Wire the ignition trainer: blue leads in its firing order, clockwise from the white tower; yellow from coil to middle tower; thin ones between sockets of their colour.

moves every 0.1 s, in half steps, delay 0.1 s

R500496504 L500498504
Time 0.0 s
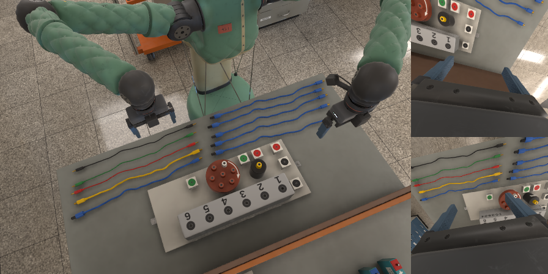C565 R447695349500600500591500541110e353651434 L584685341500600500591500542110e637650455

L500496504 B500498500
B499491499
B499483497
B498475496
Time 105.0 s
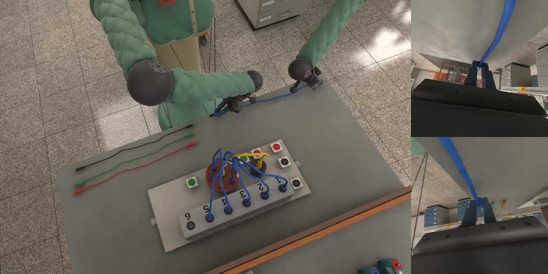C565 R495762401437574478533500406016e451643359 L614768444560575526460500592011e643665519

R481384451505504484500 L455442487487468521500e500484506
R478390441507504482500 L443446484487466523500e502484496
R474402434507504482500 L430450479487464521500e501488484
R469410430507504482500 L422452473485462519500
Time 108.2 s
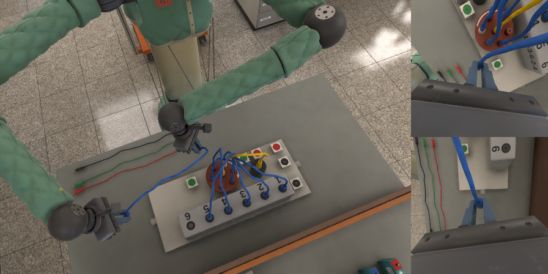C565 R424719284535591522553500415016e321648367 L477730342530595492470501405011e573646406

R510510473509496487500e548522469 L471508430492470468500
R521510479507494487500 L477508431494470466500
R535510482507496486500 L484508435496472464500
R549514487509496485500 L494510438496474466500
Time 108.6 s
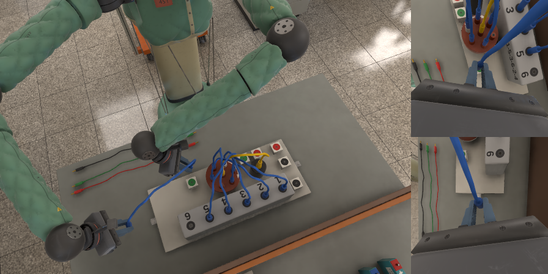C565 R427722277543585530556500417016e327652363 L471732326554584498494501400011e546646395

R580516495511496483500 L515508447498478470500
R606520503513496483500 L537506459500482474500
R625522514511498485500e595546458 L563506482501488484500
R628524522509500487500e592542464 L578508501
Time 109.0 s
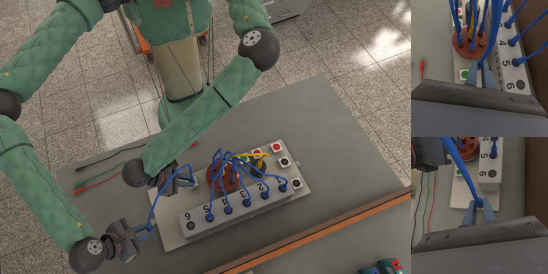C565 R445727276552576538559501419016e339659357 L475735315570571507510500400011e527649390

R616524526505500490500e582542471 L587510510
R596526524503500492500e577542475 L585514512e543512507
R561520516502500494500e561534484 L569514511e526510504
R537518510 L551510509e520514503
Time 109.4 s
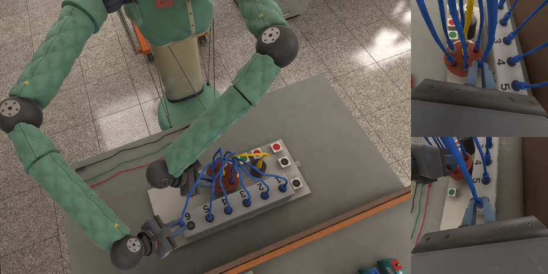C565 R469732280557571542559500419016e352665351 L493738316571570507510500401011e539649392

R514510505 L528508506
L510500503
R502496504500500500500 L502498504500500498500
R502496504
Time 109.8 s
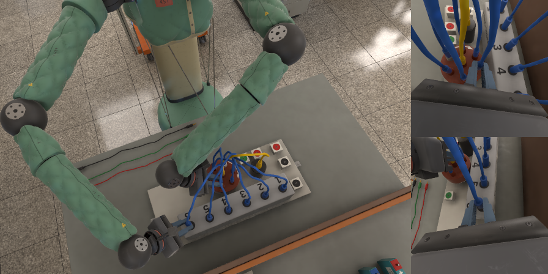C565 R471735281557570542559500419016e355666351 L498740317571570508510500401011e544648393

hold
hold
R502504504 L500502502
R502512504 L500510502
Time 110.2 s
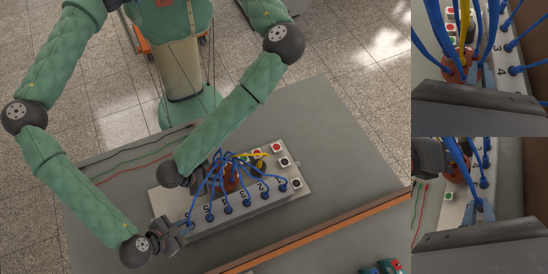C565 R472735281557570542559500419016e356666350 L498740317571570508511500401011e544648394

R502514504 L502514504
R500512502 L502512504
R500510502 L502510504
R500508504 L500508504
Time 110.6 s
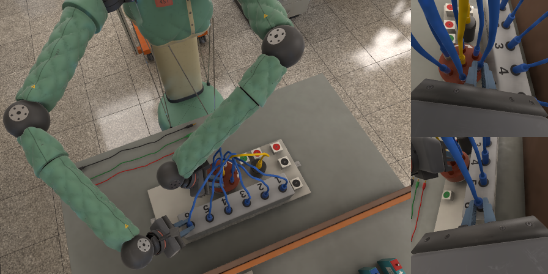C565 R472739281557570542559500419016e356668350 L498743317571570508511500401011e543650393

hold
L502504502
hold
hold
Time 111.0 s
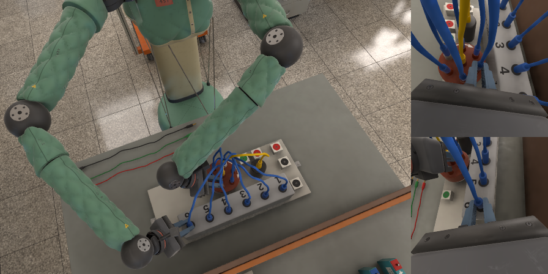C565 R472739281558570542559500419016e357669350 L498744317572569508510500401011e543651393

R502514504 L502508502
R502524504 L502514502
R500530504 L502518502
R502532504 L502520502
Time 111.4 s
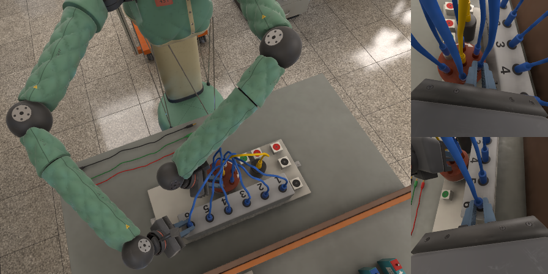C565 R472741281558570542559500419016e357670350 L498745317572569508511500401011e542652393

R502538504 L502524502
R502546504 L502530502
R502546504
hold
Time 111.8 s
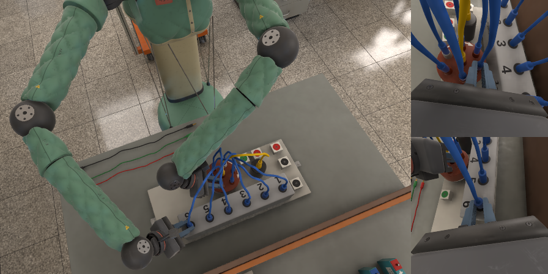C565 R472742281559568543559499419016e359672350 L498746317573568507511499401011e541653392

hold
R502514504 L502508502
R502496504 L500494502
R502492504 L500492502
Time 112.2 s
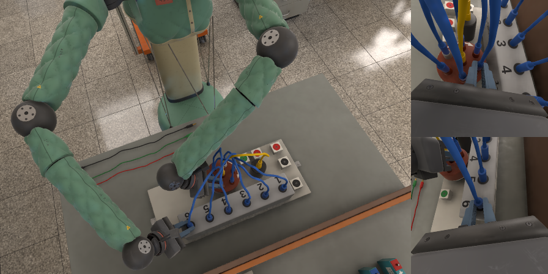C565 R472743281558569543559500419016e359673350 L498746317572568508511500401011e540654392

R502490504496500502510 L500490504498500504510
R502492504496502502507 L500492504496500502507
R500494504 L500494504
R500494504
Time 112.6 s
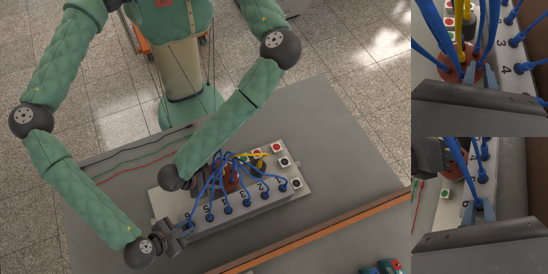C565 R472743281557570543559501419026e358671350 L498746317571570509511501401018e542653393

R500496506498500500500
hold
hold
hold
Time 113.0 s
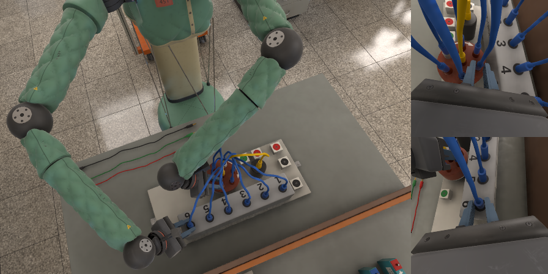C565 R472742281557571542559500419023e357671350 L498745317571570508511500401018e543652393

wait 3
R502496506 L502498506
L504498506
R502496506
R502496504
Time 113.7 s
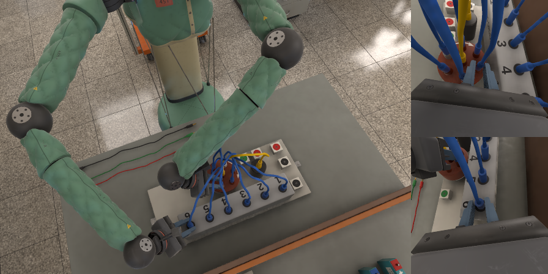C565 R472742281557571542559500419023e357671350 L498745317571570508511500401018e543652393

L500498504
R500496502 L498498504
R492486499e522504495 L480482501
R480470493e516496495 L456460499
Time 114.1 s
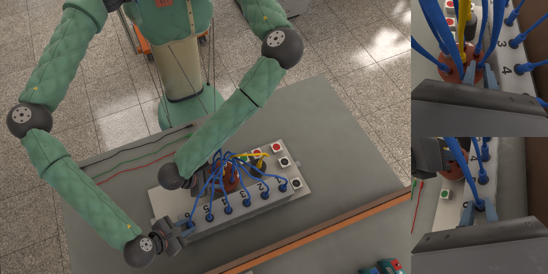C565 R472742281557571542559501419023e357671350 L498745317571570508511500401018e543652393

R453456491e494492502 L426450497
R429450491498502502500e476490508 L403452494
R403458492498506502500e459490513 L402468496500502500500
R390466497496508504500 L418482501498506502500
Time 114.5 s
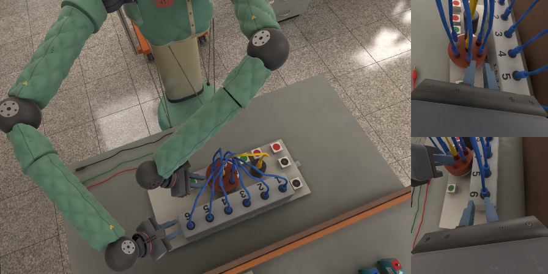C565 R460734279557571541558500418023e350666352 L480736316571570508511500401018e532650391

R382476500496508506500 L443500516499512508500
R384482502496508506500 L464506526499516512500
R386488502497508508500e444494528 L481510539501524516500
R386490504495508510500e448494530 L485516551501530520500
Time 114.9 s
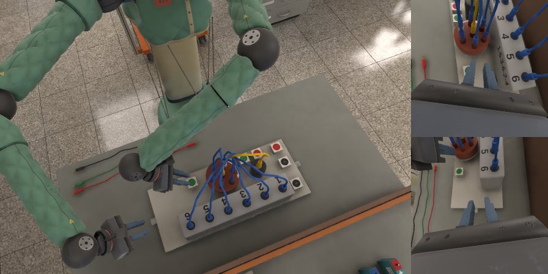C565 R434730278557575535552500415023e332662360 L468736319567574500501500400018e527649390

R390490505495508510500e454494529 L492518559501534522500
R398494507495508510500 L494518561504536524500
R410496508495508512500 L496518560506536524500
R420498509495506512500 L500518558507536522500
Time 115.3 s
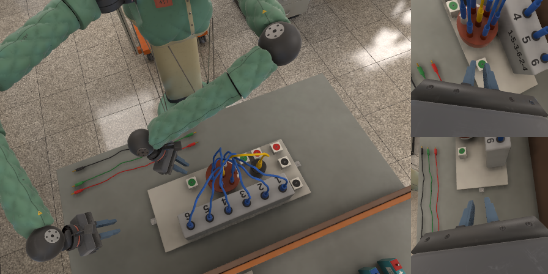C565 R410729278553580528547500412023e317659369 L466741331552584486474500403018e541647393

R429500511495506512500 L502518556509536519500
R431502511493506514500 L502518556511536519500e553516517
R437500512493504514500 L502516554511536519500
R443498514493504516500 L500514554511536519500
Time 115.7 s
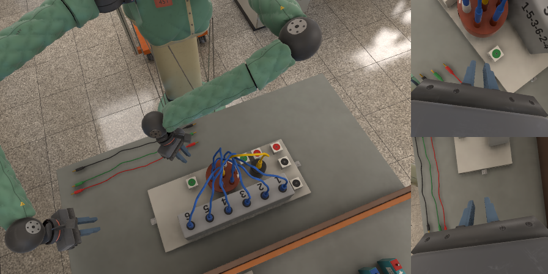C565 R394729280546586522543500410023e307657377 L466745343534592480449500414018e556648398

R449502515493504518500e492492507 L499514552513536517500
R455502517491504519500 L499512546513536515500
R457502517491504519500 L497512544515538513500
R459506521491504521500 L495512544515538513500
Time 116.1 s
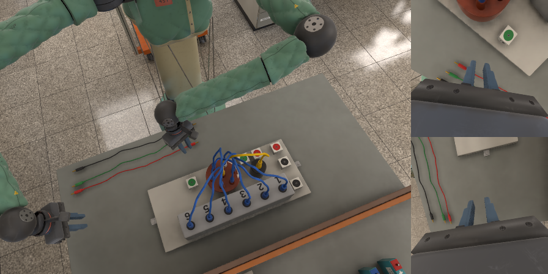C565 R383730283535593515540500408023e301655382 L465749354517597482427500432018e568652402

R465504520491502523500 L495508540515536511500
R469504522491502523500 L495508538517536509506
R472506524491502523500 L496508536519538509500
R474506526491502523500 L496508534519538509500
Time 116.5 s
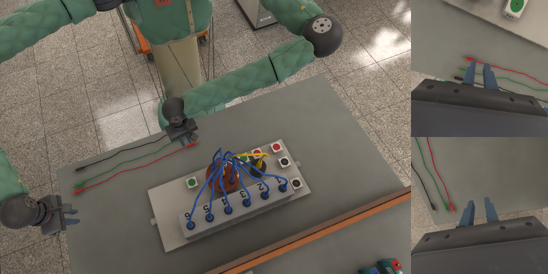C565 R375732287519598508538500407023e296654387 L464751362505599491410501455018e575656406

R476506528489500523500 L496506534516538507500
R478508530490500525500 L496504532518538505500
R480508529492500525500 L496504528518536503500
R480510531492500525500e504496496 L498504526520536503500e487516491
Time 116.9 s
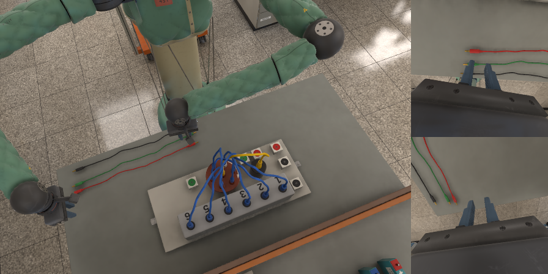C565 R370735292502600501537500407023e293654391 L463753369500600504401500483024e577660407

R480510533492500525500e502496498 L500502526520538503500
R482510533491500523500e504500496 L502500524520538501500
R484510535489498523500e502502498 L502500524520538497500
R482512537491498523500e502502498 L501500520520536497500
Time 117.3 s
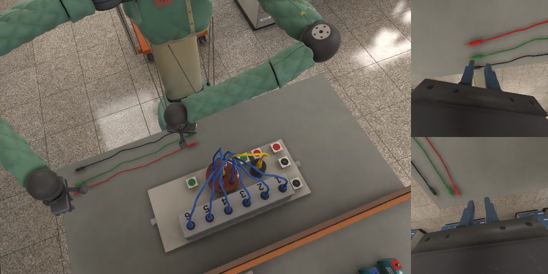C565 R365738299484598494537500407023e290653393 L463754374502598520401500512024e575662406

R483514539491500523500 L503498518520536495500
R481514539491500523500 L505500518520536493500
R481514541491498521500 L505498518520536493500
R481516543491498521500 L505500516519536491500
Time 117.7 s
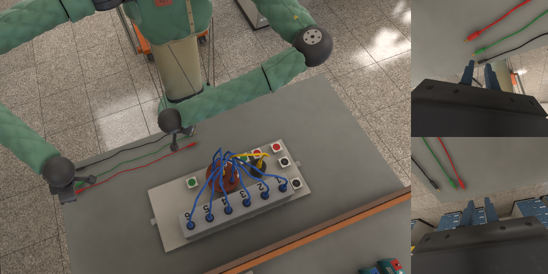C565 R361742307468594487538500407023e288654396 L463754377514594532408500539024e569663403

R481518543491498521500 L505500514519536489500
R479520543491498521500 L507502512519538487500
R479520541493498520500e498518500 L507502510517536487500
R481522543491496521500 L507504510515536485500
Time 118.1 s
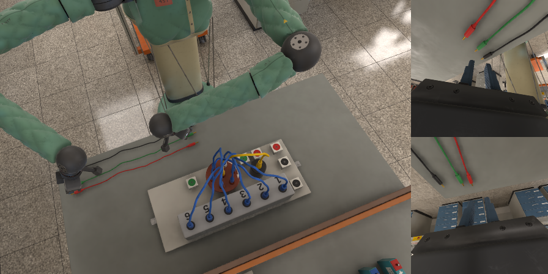C565 R356746316454587480540500408023e286657399 L464755379531587539422500563024e561663399

R483526541491498521500 L505506508515536483500e432490474
R483528539491498519500 L504506506513536483500e418464473
R486530533493498518500 L504508504511534483500e420462477
R490530525493500516500 L502508504509530485500e433486482
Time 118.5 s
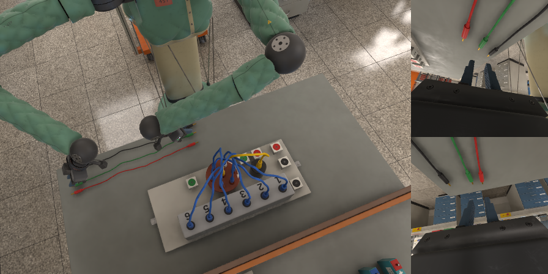C565 R352753324443578474542500409023e285660400 L465757380552577537442500581024e547659394

R495526516495500512500 L502508502507524489500
R501518510495500510500 L504504500503518492500
R502510506 L502504502502512494500
R500500504
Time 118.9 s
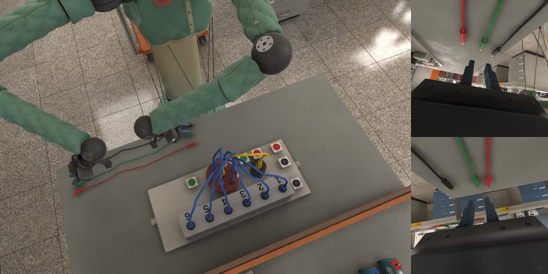C565 R351759327436571471542500409023e287661397 L465759380563571531456500590024e537656391

hold
hold
hold
hold
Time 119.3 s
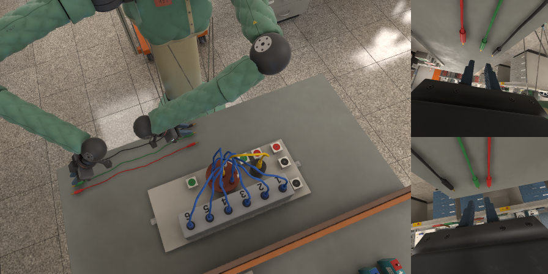C565 R351759327436571471541500409023e287662397 L465759380564570530457500590024e536656391

hold
R502496500
hold
hold
hold
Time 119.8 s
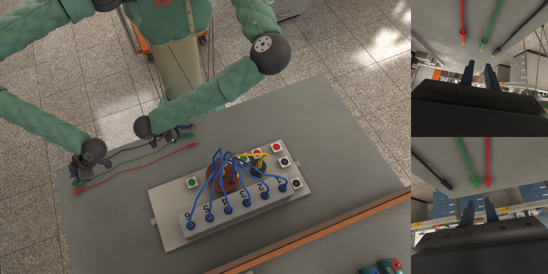C565 R351759326436571471541500409023e288662397 L465759380564571530457500590024e536656391

R500510504 L502512504
R498526504500498500500 L502528504
R498536504e513520483 L502536504e488524495
R500536504e511526487 L500536502e486532495
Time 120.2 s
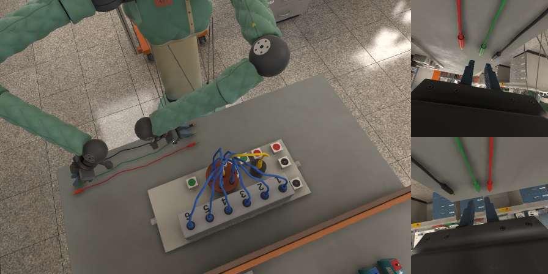C565 R350763326436571470542500409023e288662396 L466763380564571530457500590024e536658391

R500530504 L500532502
R500524504 L500526504
R502516504 L502518504
R502510504 L502512502
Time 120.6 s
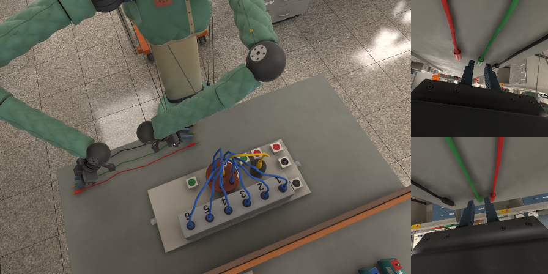C565 R350770327436571471542500409023e289666395 L465770380564570530457500590024e534663391

R502504502 L502504502
hold
hold
R500496504500500502476 L500498504500500500476
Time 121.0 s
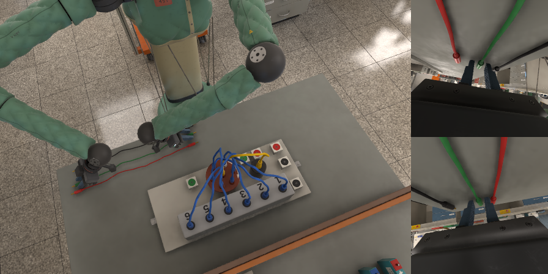C565 R351772327436571470542500409023e290667394 L466772380564571530457500590024e534664390

hold
hold
hold
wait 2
R504482502503500492500 L506486500495500508500
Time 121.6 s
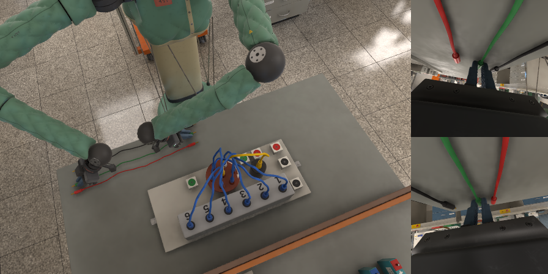C565 R350772327436571470542501409010e290667393 L465772381564570530457500590010e534664390

R510470501507502484500 L512472499491498519500
R526460500509504477500 L524462496488496525500
R544456499510504473500 L536462492486494529500
R560458496512508469500 L547466485484494533500
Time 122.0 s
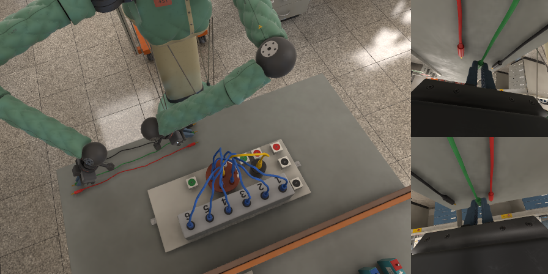C565 R353767326443578475541500409010e287665397 L468767380555579527456500590010e544660393

R572464495514510467500 L557472482484492533500
R584468494514508467500 L563476482484492531500
R592472494514508465500e528490464 L567476482482490531500
R598474496512508465500e533490460 L567476484480490531500
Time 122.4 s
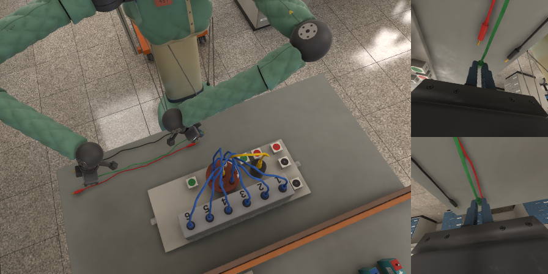C565 R368759325462591486536500407010e288663396 L479761376533592519451500587010e569655403

R602476497512508465500e534494462 L567478488480490531500
R602478499512508465500e534500462 L563476490482492529500
R606480499510506463500e536502462 L564476492482492529500
R610482499510504463500e535504460 L560476492480492529500
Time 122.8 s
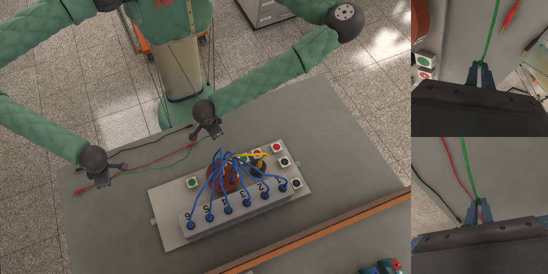C565 R390755324486599497530501405010e294661389 L494757372510599506445500584010e595655420

R608484499510502463500e539508459 L557478490478494530500
R614484498509500461500e542510461 L557476488478494532500
R614484500510500463500 L553478484478496532500
R616482498512498463500 L553478476478500530500
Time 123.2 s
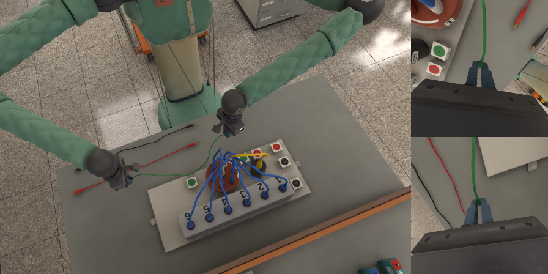C565 R414752323514599504528500404010e301662382 L507752370487599491441500581010e615658440

R612484499510496465500 L548480473478502530500e549528575
R612484499510494465500e553524456 L546484467478502532500
R608488503510494465500e557522456 L542486461478504532500
R610490501510494465500 L535492458478506530500
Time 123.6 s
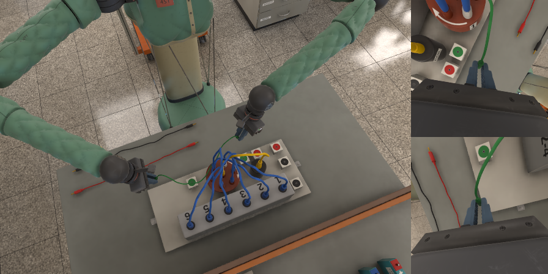C565 R439749323539591513531501405010e310666375 L517748363465590475441500581010e627664459

R605502505510494467500 L527504458480506529500
R591508506510494471500 L515510459484504525500
R573518507508496473500 L506520464485502521500
R551524509507498480500 L492526474489502515500
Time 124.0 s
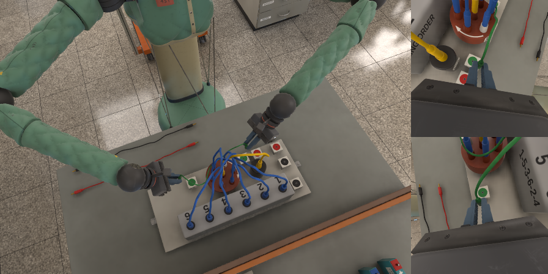C565 R462748323558578522535501406010e320674368 L524749353446577465445500583010e631674468

R531524510505498486500 L487524485493500509500
R514512507501500492500 L490514495
L496502500
L498498504500500500500
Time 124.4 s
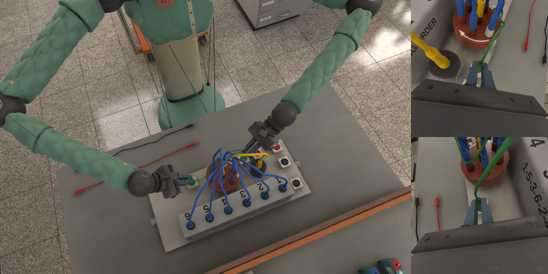C565 R470753324566570526536500407010e323681366 L522754349441570461445500584010e630681467

L500498504
hold
hold
R500498502
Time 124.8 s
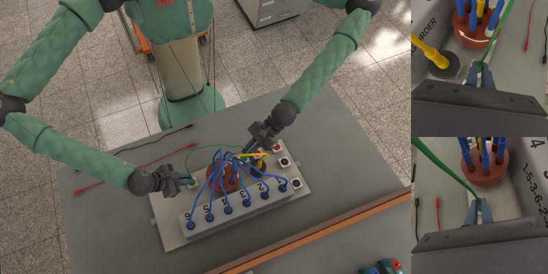C565 R470753324567570526536500407010e323681366 L522754349440570461445500584010e629681467

L500496500
hold
R500498504
hold
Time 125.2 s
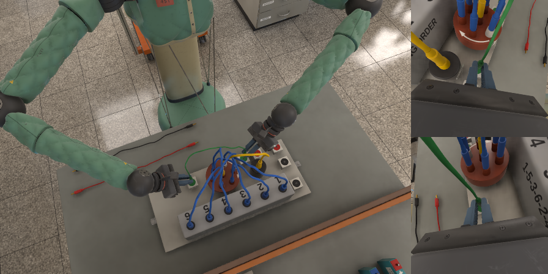C565 R470753324567570526536500407010e323681366 L522754348440570461445500584010e629681467

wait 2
R500504502 L500504504
R500510502 L498510504
R500512502 L498514502
R500512502e517506491 L500514502
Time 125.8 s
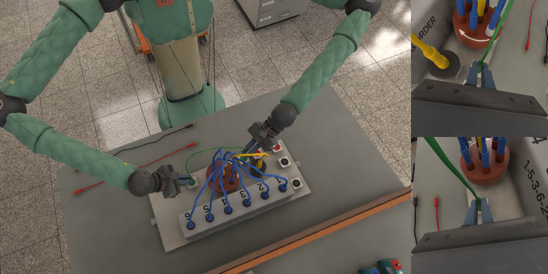C565 R469755324566570526536500407010e324682366 L522755349440570461445500584010e629682467

R500510502 L500512504
R500508502 L500508504
R502506502 L500506504
hold
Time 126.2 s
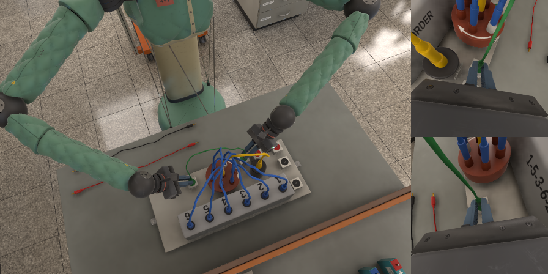C565 R469758324567570526536500407010e324682366 L522758349440570461445500584010e629683467

hold
hold
R502504502 L500506504
R502510502 L500512504
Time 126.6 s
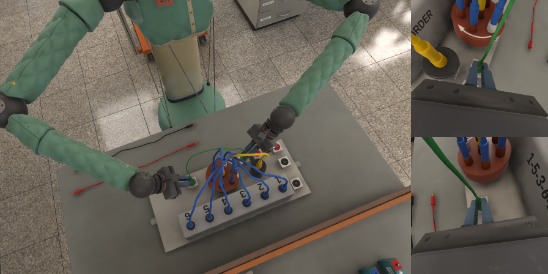C565 R469758324566570526536500407010e324682366 L522759348440570461445500584010e629683466

R502514504 L500516502
R502518504 L500516502
R502524504 L500520502
R502528504 L500522502
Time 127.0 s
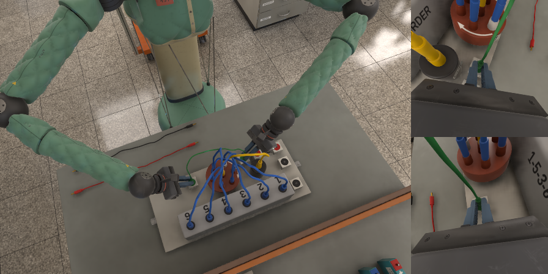C565 R469759324567569526536500407010e325684366 L522761348440570460445501584010e628685466

hold
R502520504 L500520502
hold
hold
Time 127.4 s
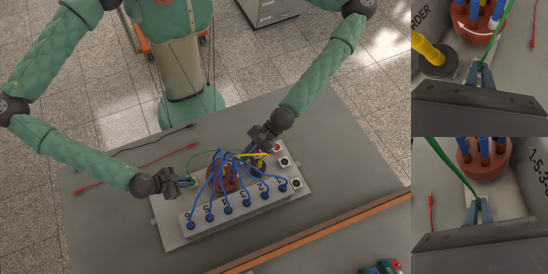C565 R469760324568569526536499407010e325685366 L522761348440569460445501584010e628686466

R502506504 L500506502
R502496504 L500494502
R502492504 L500492504
R502492504498500502510 L500492504500500498510
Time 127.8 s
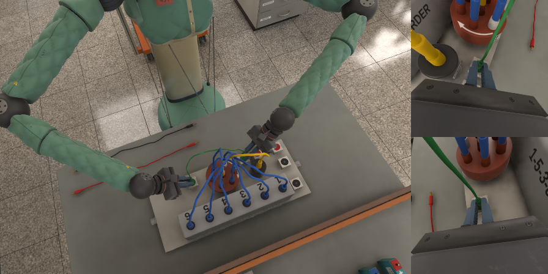C565 R469760324567569526536500407010e325685366 L522761348440570461445500584010e628686466

R502494504498500500507 L500492504498500500507
L500494504
R500498504
L500498504
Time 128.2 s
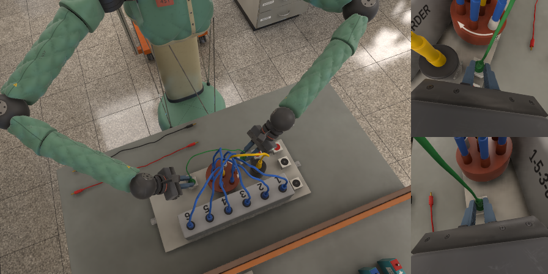C565 R470760324566570526536501407017e325684366 L522761348440570461446500584018e628685466

R498498502
hold
hold
hold
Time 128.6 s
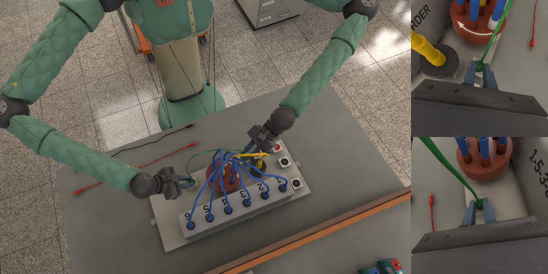C565 R469760324566570526536500407017e325684366 L522761349440570461446500584017e628685467

R488474499 L513474511e502486500
R472448494 L523448521502500498500e513474517
R453428491498500504500 L528426534502498496500e518466529
R439420494497502508500 L527418548504498494500e520456535
